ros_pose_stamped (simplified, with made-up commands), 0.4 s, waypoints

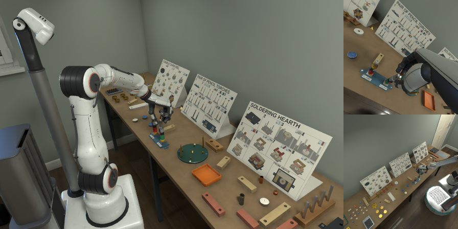R 406 407 164, -1 -1 -100, 97 22 -1, 26, tips 21 43 177, 34 90 178, 9 90 178, -14 57 94, -31 55 85. Base. Camera 153 -734 827, 24 85 -48, 95 -30 -7
pose: {position: {x: 0.4059, y: 0.4067, z: 0.1645}, orientation: {x: -0.623, y: -0.782, z: 0.006, w: 0.001}}
gripper: {position: 0.0257}
thumb: {thumb_x: 0.0211, thumb_y: 0.0428, thumb_z: 0.1770}
index: {index_x: 0.0341, index_y: 0.0897, index_z: 0.1783}
middle: {middle_x: 0.0086, middle_y: 0.0899, middle_z: 0.1776}
ring: {ring_x: -0.0140, ring_y: 0.0568, ring_z: 0.0938}
little: {little_x: -0.0306, little_y: 0.0551, little_z: 0.0850}
base: {forward: 0.0000, left: 0.0000, turn_left: 0.000}

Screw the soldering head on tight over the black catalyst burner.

pose: {position: {x: 0.4081, y: 0.4074, z: 0.1661}, orientation: {x: -0.416, y: -0.909, z: 0.000, w: 0.000}}
gripper: {position: 0.0263}
thumb: {thumb_x: 0.0210, thumb_y: 0.0428, thumb_z: 0.1770}
middle: {middle_x: 0.0086, middle_y: 0.0904, middle_z: 0.1777}
ring: {ring_x: -0.0141, ring_y: 0.0568, ring_z: 0.0931}
little: {little_x: -0.0304, little_y: 0.0551, little_z: 0.0851}
base: {forward: 0.0001, left: -0.0002, turn_left: 0.000}
